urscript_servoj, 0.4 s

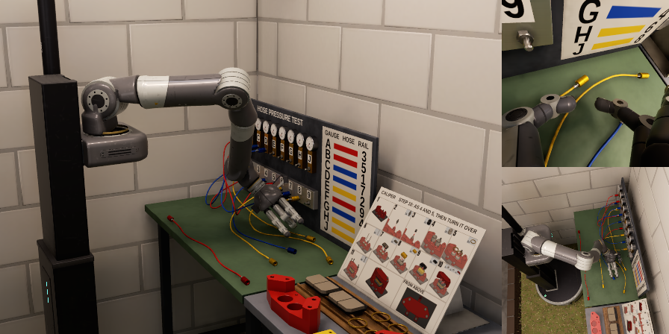R joints 38 81 39 107 61 -81 55, 651 -149 54, 51 -51 -69, -50 -83 24, 28, tips 0 -27 158, 30 125 157, 0 25 160, -30 124 157. Torso joints 989. Base. Camera -509 -1946 830, 47 85 -26, 88 -48 -1
servoj([0.6587, 1.4103, 0.6778, 1.8651, 1.0602, -1.4085, 0.9637])
rq_move(208)
set_thumb([0.000, -0.027, 0.158])
set_index([0.030, 0.125, 0.157])
set_middle([0.000, 0.025, 0.160])
set_ring([-0.030, 0.124, 0.157])
set_torso([0.989])
set_base([0.000, 0.000, 0.0000])

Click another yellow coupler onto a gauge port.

servoj([0.6199, 1.4837, 0.6588, 1.7375, 1.0242, -1.3501, 0.9243])
rq_move(207)
set_index([0.030, 0.126, 0.156])
set_middle([0.000, 0.024, 0.160])
set_torso([0.986])
set_base([0.000, 0.000, -0.0003])
